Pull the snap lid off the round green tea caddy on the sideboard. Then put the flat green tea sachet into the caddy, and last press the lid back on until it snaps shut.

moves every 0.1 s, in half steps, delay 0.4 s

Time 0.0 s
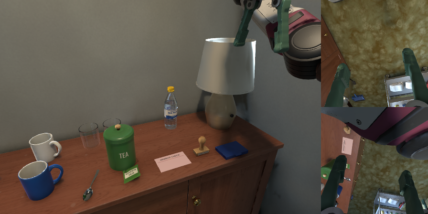C525 R555517360500600500536500407100e567482415 L509594214500600500536500407100e563557237

hold
R498500500
R488496498496502504500
R470492494492506508500
R448486492488510514500
R428480493484514518500
R408474495478518522500
R390470499474524524500
R374466505472532526500
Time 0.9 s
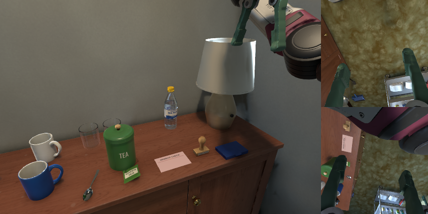C525 R552516359497600497534498406100e566483416 L509594214500600500536500407100e563557237

R360466515470538524500
R352470527468544522500e446546494
R346480541470550516500e438556488
R342498555472556510500e442552482
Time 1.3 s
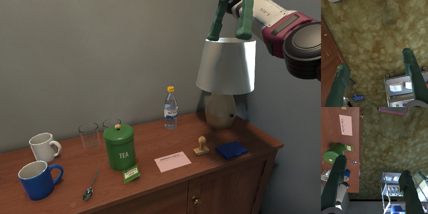C525 R533511358481597483522487403100e559488416 L509594214500600500536500407100e563557237

R346522565474560502500
R357548573478562496500
R373576575484562488500
R393602573488560480500
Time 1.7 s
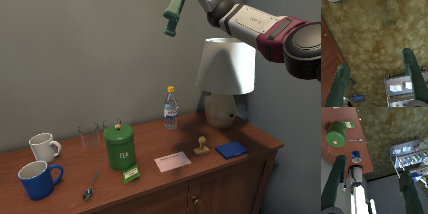C525 R501505364461587470494465406100e547498415 L509594214500600500536500407100e563557237

R414622565494554474500
R438636554498550468500
R462642542504544464500
R486638532508536464500
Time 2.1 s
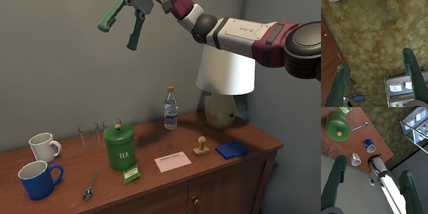C525 R470515379453585475453452426100e536510409 L509594214500600500536500407100e563557237

R502626520508530466500
R514612512510524468500
R520594506510518472500
R522574502508512478500
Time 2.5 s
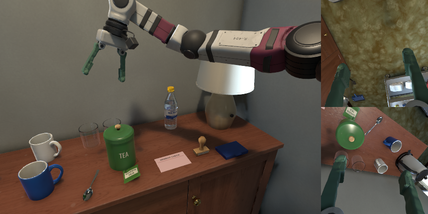C525 R456544391469594487420466451100e526520400 L509594214500600500536500407100e563557237

R518552502508508484500
R512530502506504490500
R506510500502502496500
hold
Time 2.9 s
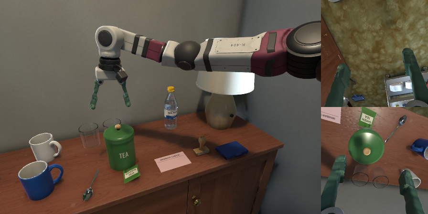C525 R459571394493600497406493466100e521527391 L509594214500600500536500407100e563557237

hold
R502518500500500500460
R502536500500500500460
R500546500500500500460
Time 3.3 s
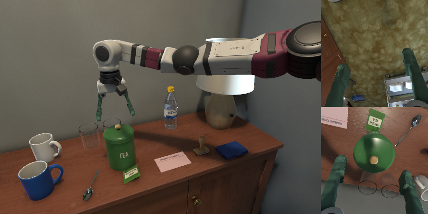C525 R461577394500600500405500469100e520528390 L509594214500600500536500407100e563557237

R500548500500500500460
R500538500500500500460
R500524500500500500460
R500510500500500500460
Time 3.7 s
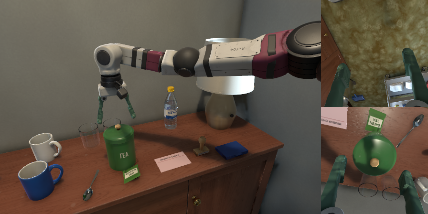C525 R461582394500600500405500469095e521531390 L509594214500600500536500407100e563557237

R500502500500500500468
hold
R500502500500500500460
R500504500500500500490
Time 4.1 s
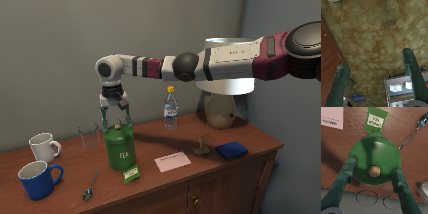C525 R461589394500600500405500469064e521533389 L509594214500600500536500407100e563557237

R502506502500500498469
R500504502500500500500
hold
hold
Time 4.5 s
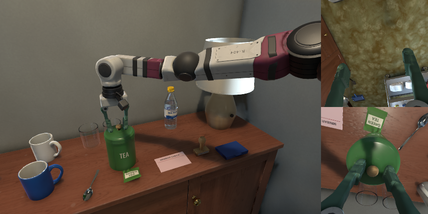C525 R461589394500600500405499469031e520533388 L509594214500600500536500407100e563557237

hold
hold
hold
hold
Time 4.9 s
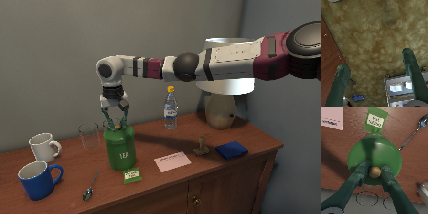C525 R461589394500600500405500469018e521533389 L509594214500600500536500407100e563557237

hold
hold
hold
hold
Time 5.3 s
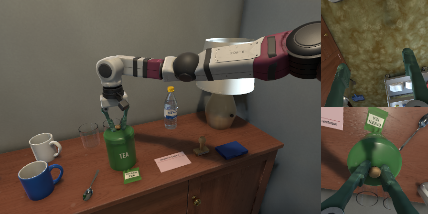C525 R461589394500600500405500469016e521533389 L509594214500600500536500407100e563557237

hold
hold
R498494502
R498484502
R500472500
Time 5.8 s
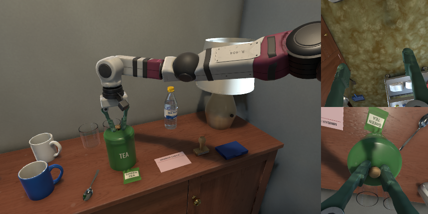C525 R461590394500600500405500469016e521533388 L509594214500600500536500407100e563557237

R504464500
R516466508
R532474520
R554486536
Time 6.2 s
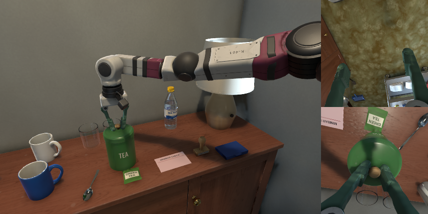C525 R461588395500600500405500469016e521533389 L509594214500600500536500407100e563557237

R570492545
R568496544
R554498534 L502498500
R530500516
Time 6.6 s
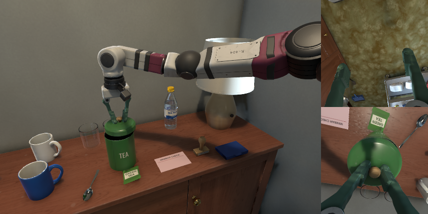C525 R464581396500600500405500469017e524533394 L509594214500600500536500407100e563557236

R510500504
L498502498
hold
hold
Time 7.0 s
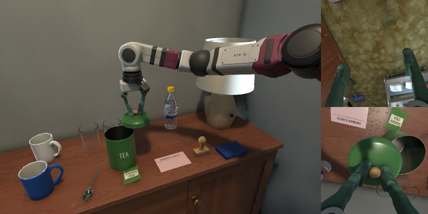C525 R478580406499600500405499469017e537534408 L509594214500600500535500407100e563557237

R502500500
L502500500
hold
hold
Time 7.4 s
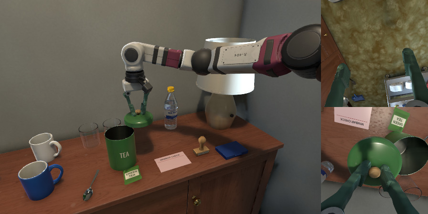C525 R479580406500600500405500469017e537534409 L509594214500600500536500407100e563557236

hold
hold
hold
hold
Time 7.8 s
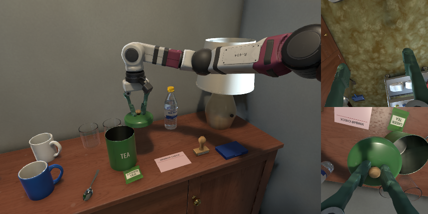C525 R479581406500600500405500469016e538534409 L509594214500600500536500407100e563557237

hold
hold
hold
hold
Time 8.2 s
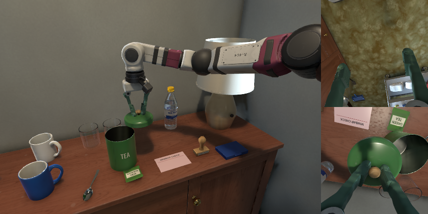C525 R479581406500600500405500469016e538534409 L509594214500600500536500407100e563557237

hold
R518500512
R536508524
R550530530
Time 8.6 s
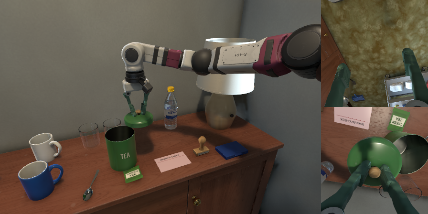C525 R479581406500600500405500469016e538534409 L509594214500600500536500407100e563557237

R552558532
R534582522
R512596508
R500600500
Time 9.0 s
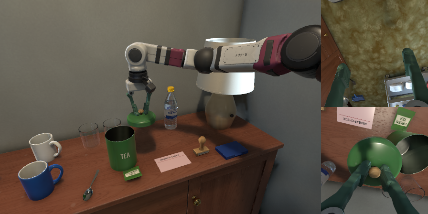C525 R482581408500600500405500469016e542533412 L509595214500600500536500407100e563557236

R498596498 L498502498
R500580500
R502560500
R502540500
